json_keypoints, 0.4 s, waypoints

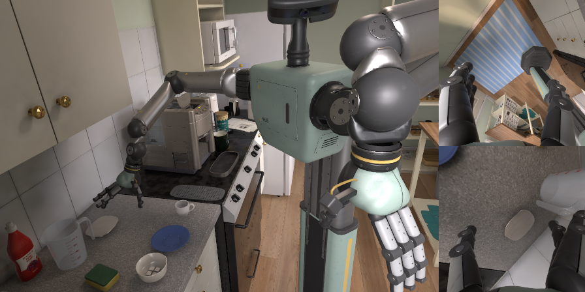R 597 -384 127, 42 2 -91, 90 12 42, 126, tips 0 -75 145, 23 101 130, 0 73 146, -23 103 129. L 318 466 442, 0 0 -100, 0 -100 0, 126, tips 0 76 145, 23 -74 147, 0 -74 147, -23 -74 147. Base. Camera 654 698 790, -39 -83 -41, -89 45 -9
{"right": {"points": [546.6, -385.9, 235.8, 531.1, -392.3, 96.3, 662.7, -375.0, 157.4], "thumb": [0.0, -74.9, 144.8], "index": [23.0, 101.4, 130.3], "middle": [0.0, 73.2, 146.4], "ring": [-23.0, 102.7, 129.0]}, "left": {"points": [318.1, 465.9, 561.5, 318.1, 392.8, 441.5, 318.1, 538.9, 441.5], "thumb": [0.0, 75.7, 144.9], "index": [23.0, -74.1, 146.5], "middle": [0.0, -74.1, 146.5], "ring": [-23.0, -74.1, 146.5]}, "base": [0.0, 0.0, 0.000]}

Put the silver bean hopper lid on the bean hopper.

{"right": {"points": [532.3, -418.2, 231.8, 511.7, -401.9, 93.8, 646.1, -415.5, 149.5], "thumb": [0.0, -74.3, 144.5], "index": [23.0, 103.1, 129.4], "middle": [0.0, 74.2, 146.3], "ring": [-23.0, 101.8, 129.6]}, "left": {"points": [317.7, 466.0, 561.3, 317.6, 392.8, 441.4, 317.6, 538.9, 441.3]}}
